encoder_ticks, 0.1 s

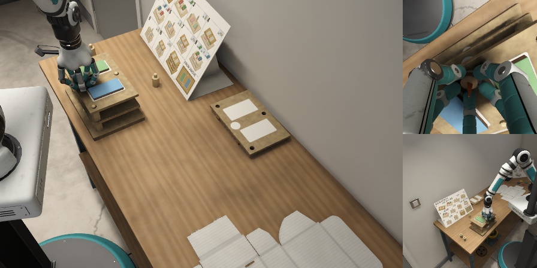R joints -70 27 123 0 30 43, 209 410 134, 0 0 -100, 89 45 0, 26, tips 0 -23 147, 20 -7 147, 13 16 146, -12 16 147, -20 -6 147. Torso joints 802. Base. Camera 404 -531 984, 13 62 -77, 99 -16 4
1251,2356,3443,2047,2392,2540,26,0,-23,147,20,-7,147,13,16,146,-12,16,147,-20,-6,147,802,0,0,2048

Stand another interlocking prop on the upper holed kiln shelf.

1251,2356,3443,2047,2392,2540,30,0,-23,147,21,-7,147,14,18,146,-14,19,147,-21,-7,147,802,0,0,2048
